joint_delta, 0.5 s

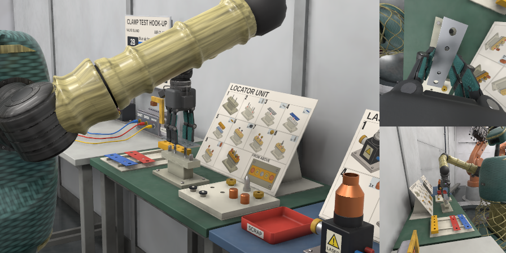R joints 118 24 64 109 112 70 -5, 657 32 136, -1 0 -100, 99 -17 -1, 44. Torso joints 574. Camera -411 -1201 520, 65 73 -21, 74 -67 0

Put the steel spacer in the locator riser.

R498499498501497497501490
